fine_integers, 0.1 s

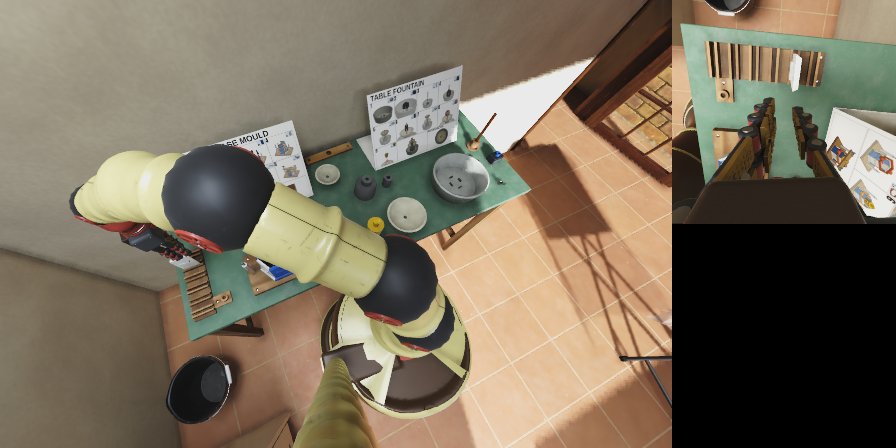R 388 564 189, 0 -1 -100, 96 29 0, 21. Camera 34 183 903, 40 -11 -91, -26 -97 1
38821,56394,18913,18678,25216,-83,2129

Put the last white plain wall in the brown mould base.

39704,60231,16031,19996,24276,134,2130
